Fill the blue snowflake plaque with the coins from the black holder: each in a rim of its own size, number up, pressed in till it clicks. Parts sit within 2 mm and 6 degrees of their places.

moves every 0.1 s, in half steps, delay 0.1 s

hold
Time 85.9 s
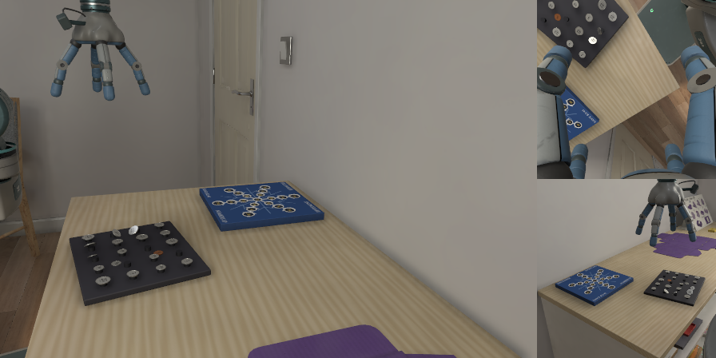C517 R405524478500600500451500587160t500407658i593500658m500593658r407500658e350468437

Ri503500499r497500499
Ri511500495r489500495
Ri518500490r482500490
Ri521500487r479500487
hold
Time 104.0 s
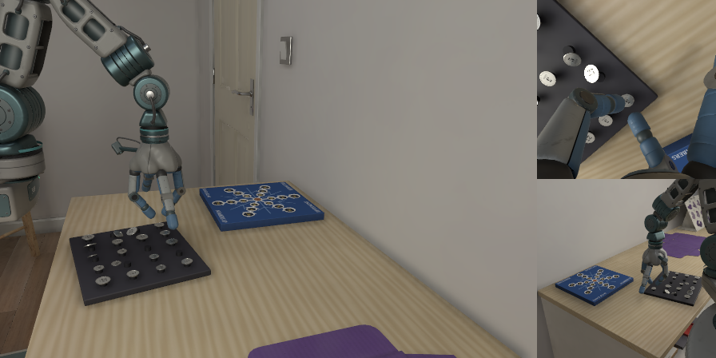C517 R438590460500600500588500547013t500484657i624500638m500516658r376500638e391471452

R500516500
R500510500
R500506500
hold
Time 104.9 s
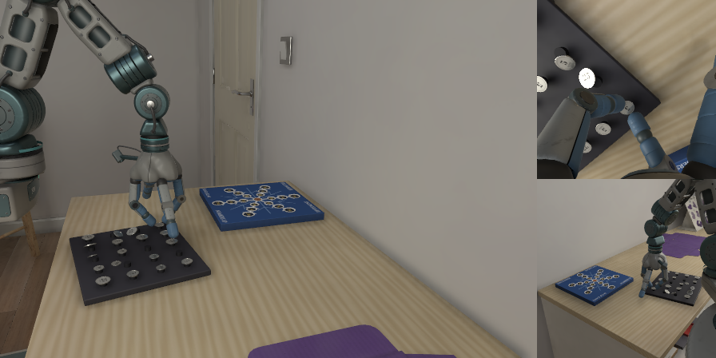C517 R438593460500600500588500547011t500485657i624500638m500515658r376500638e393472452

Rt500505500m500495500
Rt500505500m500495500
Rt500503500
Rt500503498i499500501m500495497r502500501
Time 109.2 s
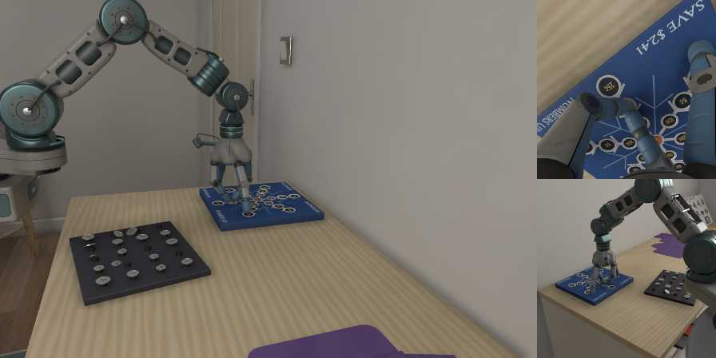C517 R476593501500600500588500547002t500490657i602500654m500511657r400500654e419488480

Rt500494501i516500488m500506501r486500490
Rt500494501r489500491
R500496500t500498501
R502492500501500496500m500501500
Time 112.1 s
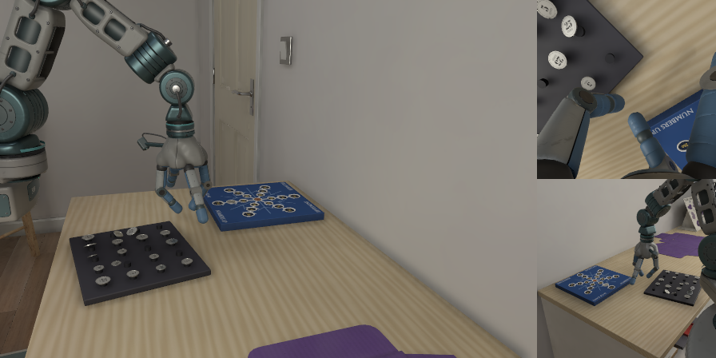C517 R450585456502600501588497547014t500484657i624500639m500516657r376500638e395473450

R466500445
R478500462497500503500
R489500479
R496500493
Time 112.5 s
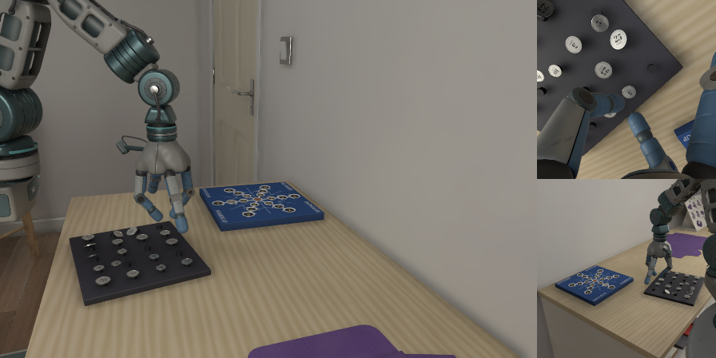C517 R445585447500600500588500547014t500484657i624500639m500516657r376500638e391472446

R499500498
hold
hold
R497512512
R495524519
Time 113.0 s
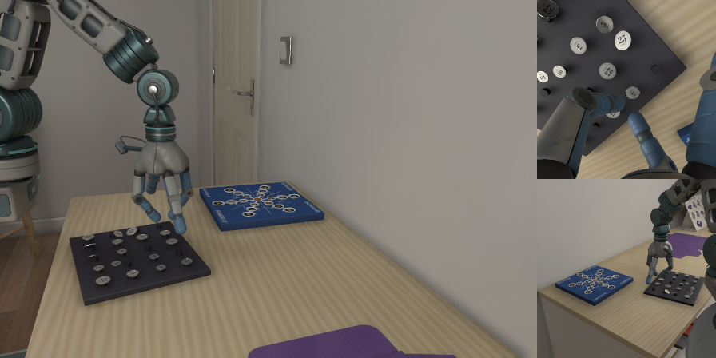C517 R445585447500600499588500547014t500484657i624500639m500516657r376500638e391472446

R496530516
R499526506
R498522500
R500516500
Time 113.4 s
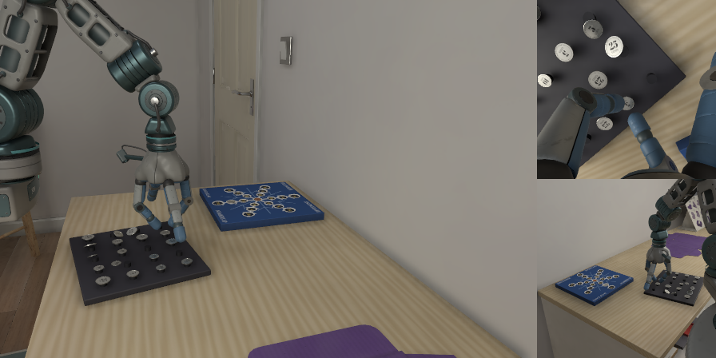C517 R444591450500600499588500547014t500484657i624500639m500516657r376500638e395473448

R500510500
R500506500
hold
hold
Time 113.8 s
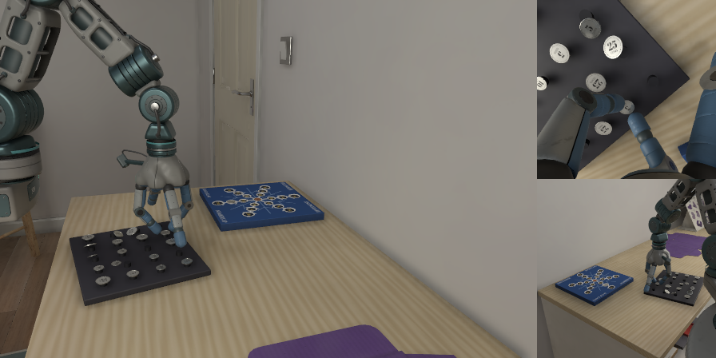C517 R444593450500600499588500547014t500484657i624500639m500516657r376500638e397474448

hold
Rt500505500m500495500
hold
Rt500505500
Rt500505500m500495500
Rt500505500m500495500
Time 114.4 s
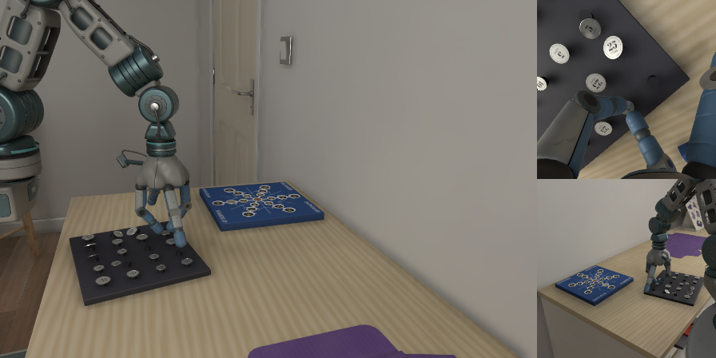C517 R444593450500600499588500547004t500489657i624500639m500512657r376500638e397474448

Rt500505500m500495500
Rt500502499m500497498
Rt500505497i498500502m500492495r504500503
Rt500508495i494500505m500488492r507500506
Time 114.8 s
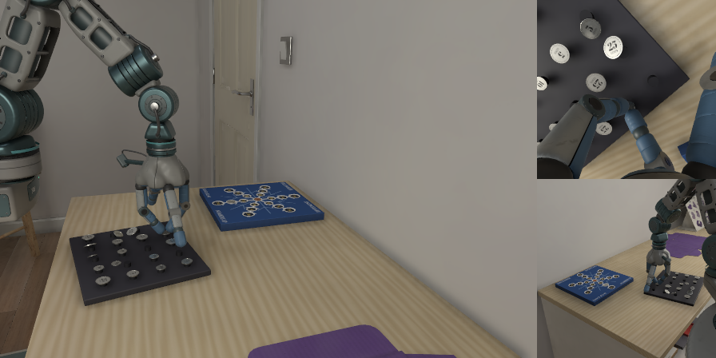C517 R444593450500600499588500547001t500491658i624500639m500511659r376500638e396474448

Rt500508495i493500506m500487492
Ri493500506r507500505
R500492500i493500505r507500505
R500480500i493500505r507500505
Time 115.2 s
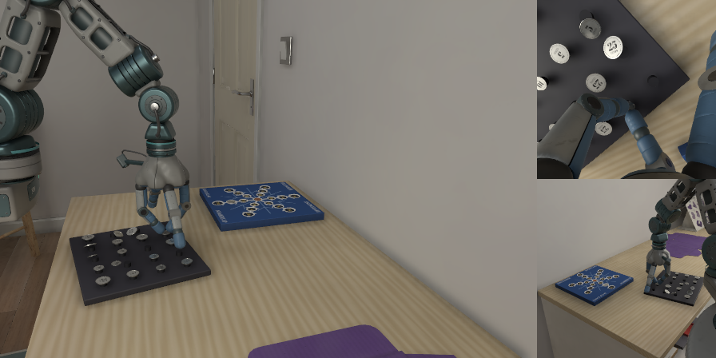C517 R444593450500600499588500547001t500491658i617500645m500511658r384500644e396474448

R510470509i493500505r507500505
R527468523i493500505r507500505
R548476540i493500505r507500504
R565490556i495500503r507500504
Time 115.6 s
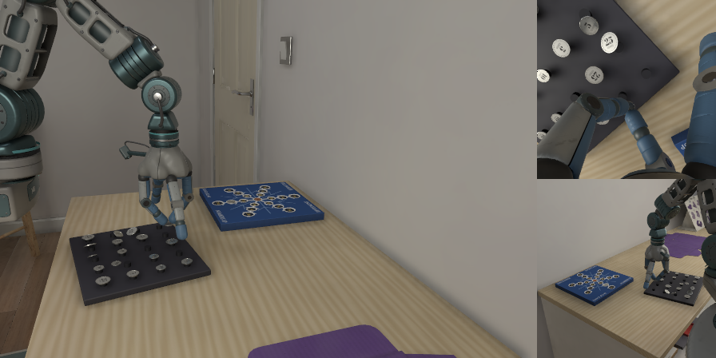C517 R447588452500600500588500547001t500491658i610500650m500511658r391500649e395473449

R577498567i499500501r508500504
R580500570
R579500568i500500499r506500503
R579500568i502500499
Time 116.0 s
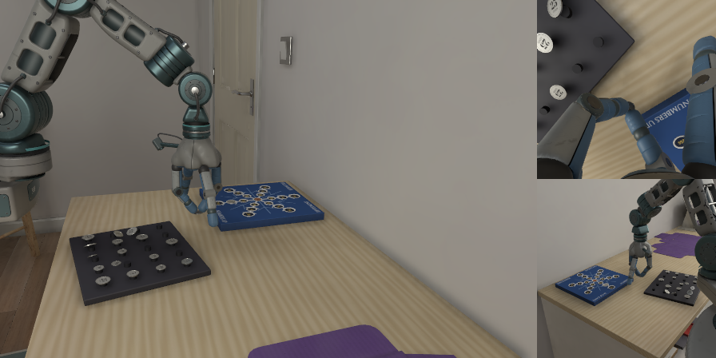C517 R462586465499600499588501547001t500491658i606500652m500511658r399500654e405477457

R580502570
R580502568i497500501
R572504562i499500500
R559508553
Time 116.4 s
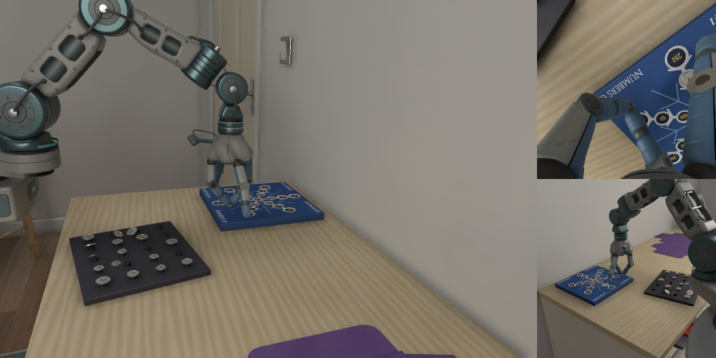C517 R481587481499600499588501547001t500491658i606500652m500511658r403500656e420488470

R544510539i497500502
R531508526i494500503
R517506514
Ri498500501
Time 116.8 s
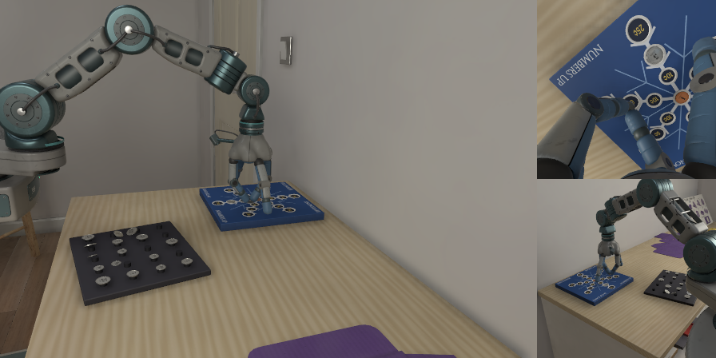C517 R489588488499600499588501547001t500491658i603500653m500511658r403500656e425494474

R502500500i498500501
Ri497500501
hold
R500506500
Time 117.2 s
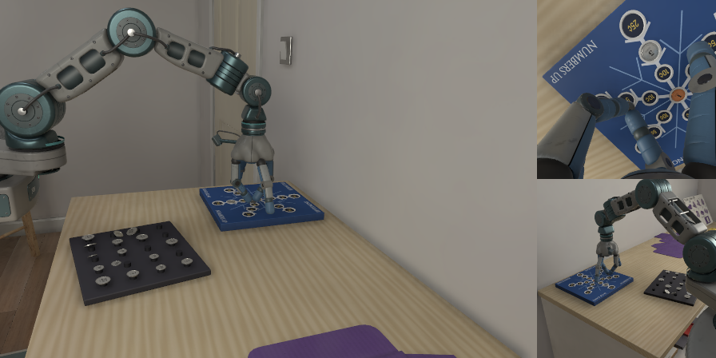C517 R490589489500600499588500547001t500491658i598500655m500511658r403500656e425495474

R498516500
R499520498
R500516498
R500512500
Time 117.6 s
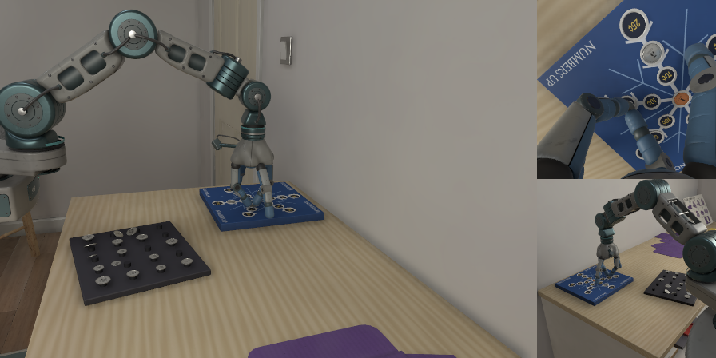C517 R490592489500600499588500547001t500491658i597500656m500511658r403500656e426496474

R500508500
R500506500
R500502500
hold
hold
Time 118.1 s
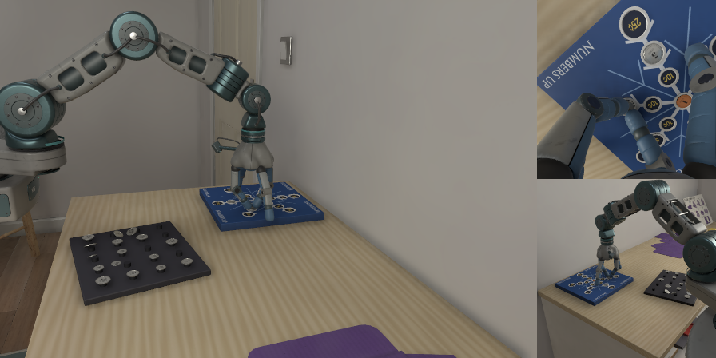C517 R490593489500600499588500547001t500490658i597500656m500511658r403500656e427496475

Rt500507496i503500499m500489494r497500499
Rt500501497i512500493m500495496r488500494
Rt500496499i517500490m500502499r483500490
Rt500494500i520500487m500505500r482500488
Rt500494502i518500487m500506501r486500490
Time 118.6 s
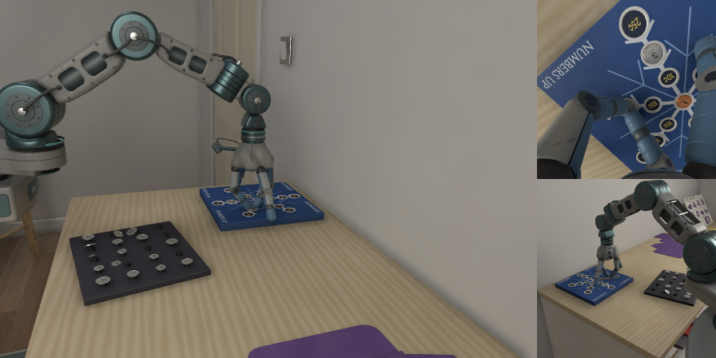C517 R490593489500600499588500547005t500487656i612500647m500512657r388500648e427496475

Rt500496501m500506501r488500491
R502496500502500499500
R502492500503500495500m500502500r495500496
R507490504504500491500m500499500
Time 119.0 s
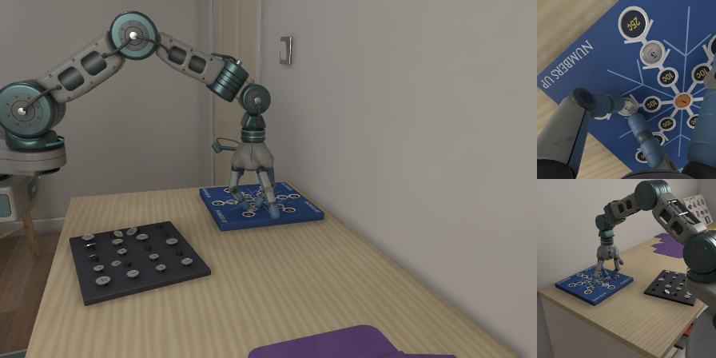C517 R490593489502600501588498547015t500484657i623500639m500517657r377500639e426495474

R514492510507500487500
R516498510507500487500t500501500
R509506504
R500516500
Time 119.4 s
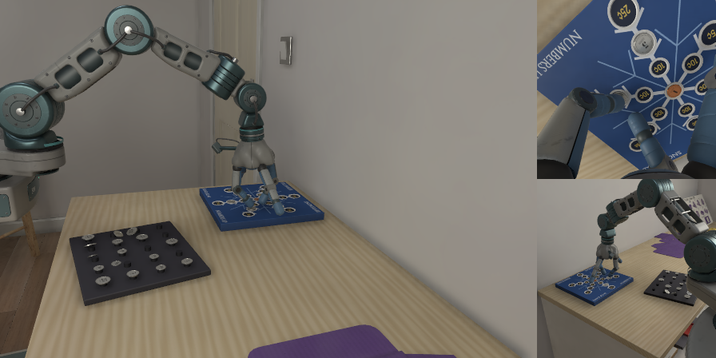C517 R493592491509599505588490547013t500484657i624500638m500516657r376500638e425494473

R492522498
R493524496t500499501
R496522499t500496502
Rt500494503
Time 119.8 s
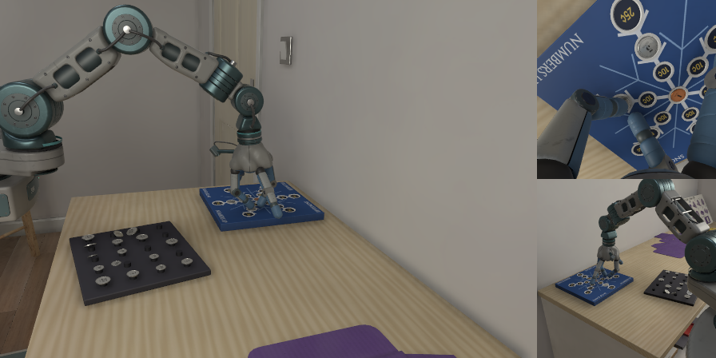C517 R491594490509599505588490547007t500490654i624500638m500516657r376500638e425493472

Rt500492504
Rt500490505
R501510502t500489506
R501498502t500488506
R495480495t500488506e491492488
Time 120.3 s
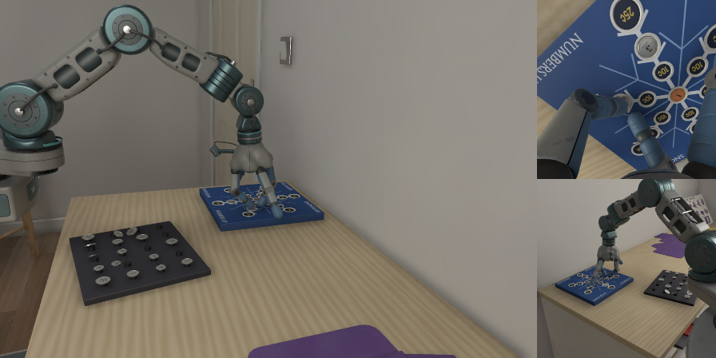C517 R492593490509599505588489547009t500488656i624500638m500516657r376500638e425493473

R484464482500500502500
R470460460500500502500t500499501
R454476442499500504500t500505498
R444490425499500506500t500506497
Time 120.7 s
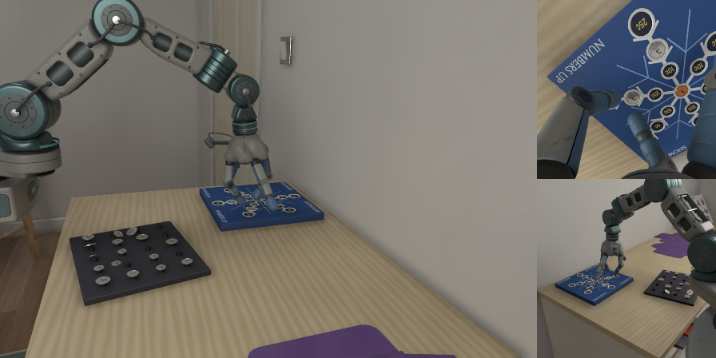C517 R486587483508600504588491547018t500479660i624500638m500516657r376500638e419487467

R439496418
R439498420497500503500t500502499
R439498420497500505500
R439498418
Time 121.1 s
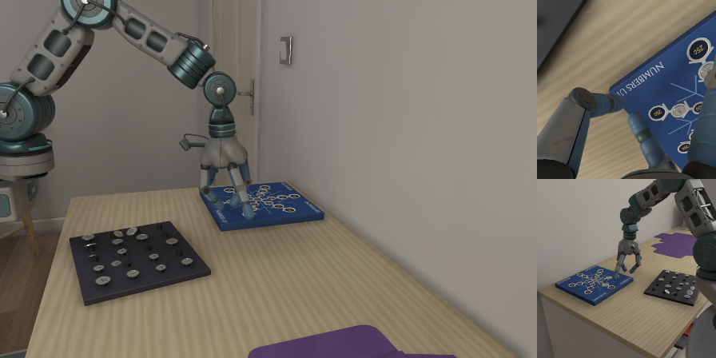C517 R473586466506600502588494547013t500483658i624500638m500516657r376500638e410480456

R439498418499500506500
R439498420497500505500
R440498422497500505500
R445498427
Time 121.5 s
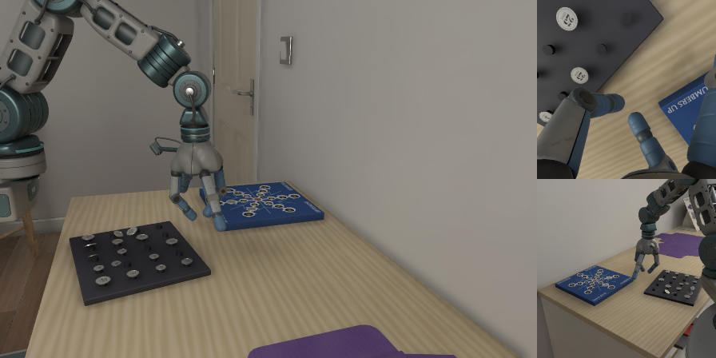C517 R461586450503600501588497547013t500484658i624500638m500516657r376500638e403477449

R453498438499500504500
R464500452499500504500
R476500470497500503500
R486500482
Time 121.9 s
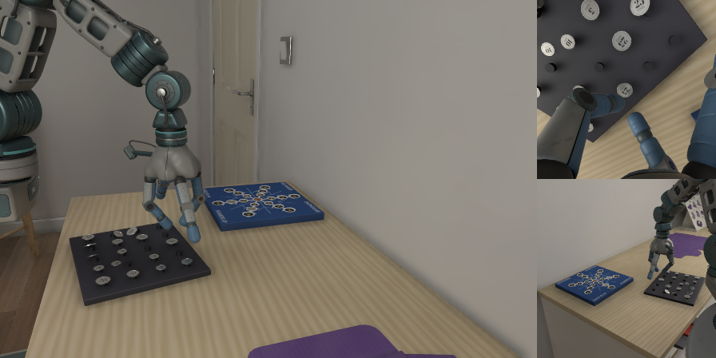C517 R452585438501600500588499547013t500484658i624500638m500516657r376500638e396474442

hold
hold
hold
R498512510
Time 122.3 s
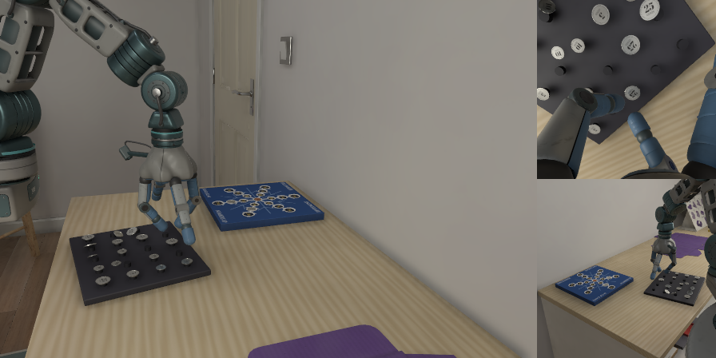C517 R451585437500600500588500547013t500484658i624500638m500516657r376500638e395474442

R494524517
R496530516
R498528508
R500522500
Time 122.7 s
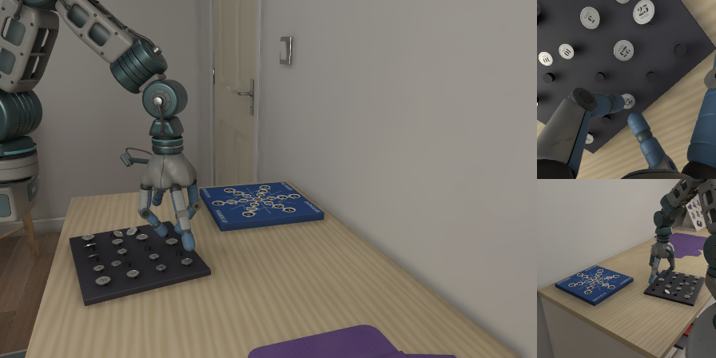C517 R450591439500600500588500547013t500484658i624500638m500516657r376500638e398475443

R500516500
R500510500
hold
R500502500
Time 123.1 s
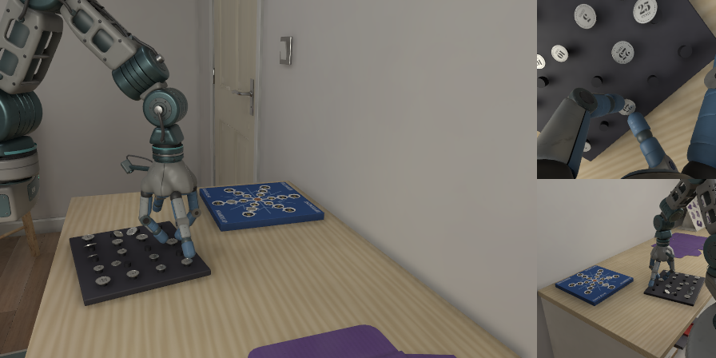C517 R450593439500600500588500547013t500484658i624500638m500516657r376500638e400476443

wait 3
Rt500506500m500495500
hold
Rt500506500m500495500
Rt500506500m500499500
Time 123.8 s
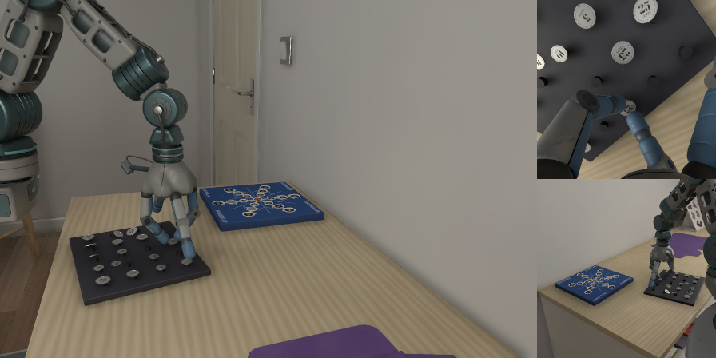C517 R450593439500600500588500547006t500488658i624500638m500513658r376500638e400476443

Rt500502499m500497499
Rt500504497i498500502m500492496r501500501
Rt500507495i493500506m500487493r505500504
Rt500508495m500486492r507500506
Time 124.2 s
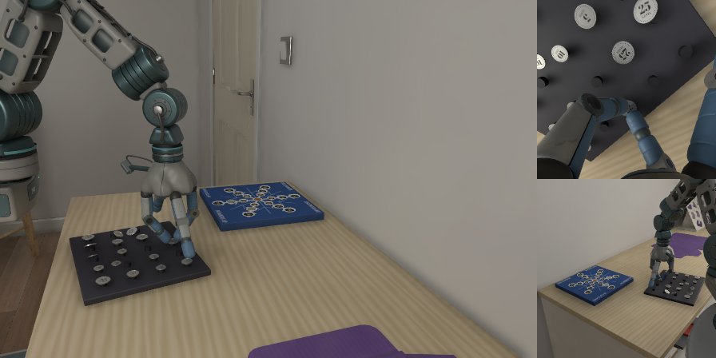C517 R450593439500600500588500547004t500490658i623500639m500513658r376500638e400476443

Ri493500505r507500506
Ri493500505r507500505
Ri493500505r507500505
Ri493500505r507500505
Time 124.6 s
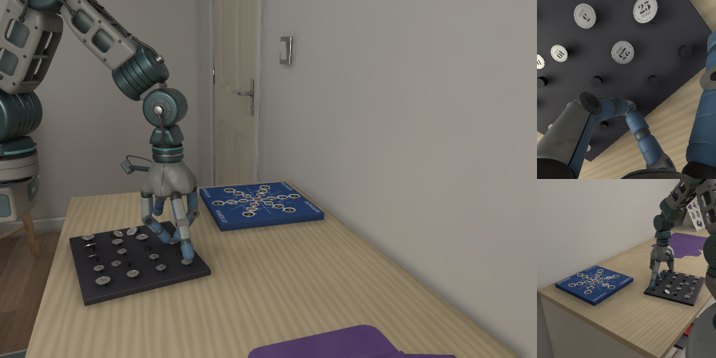C517 R450593439500600500588500547004t500490657i615500645m500513658r383500645e400476443

Ri493500505r507500505
R500494500i493500504r507500505
R500480500i493500504r507500504
R508470508i493500504r505500503
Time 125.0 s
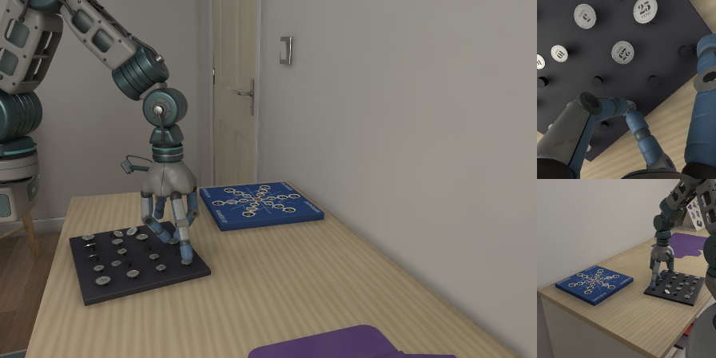C517 R450593439500600500588500547004t500490657i607500651m500513658r392500650e400476443

R522468522i493500504
R538476540i494500503r504500502
R554488558
R564496569
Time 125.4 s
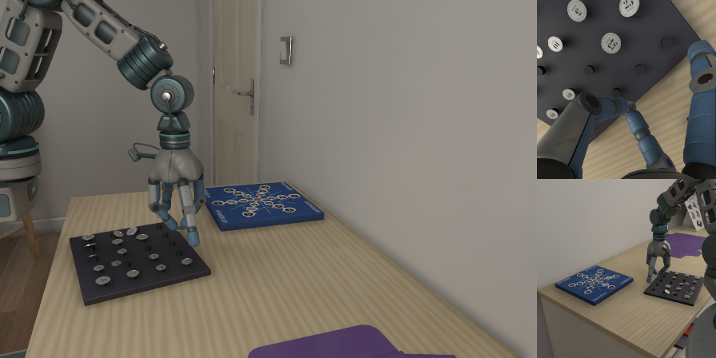C517 R454587444501600500588500547004t500490657i599500655m500513658r397500653e399475446

R567500573r503500501
R565500573
R565500571500500500500r503500501
R567500571
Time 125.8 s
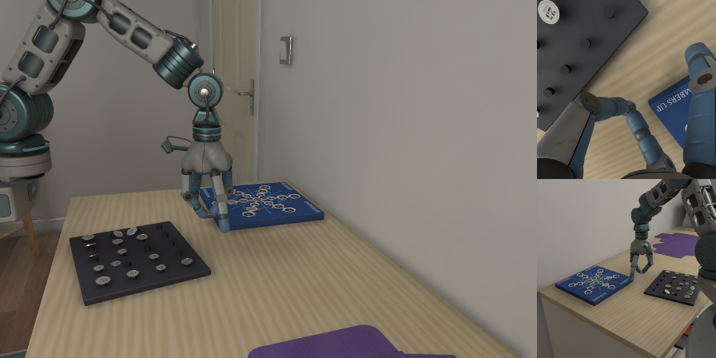C517 R470586461500600500588500547004t500490657i597500656m500513658r401500655e412481457

R567502571
R561506566
R551510555
R538510540
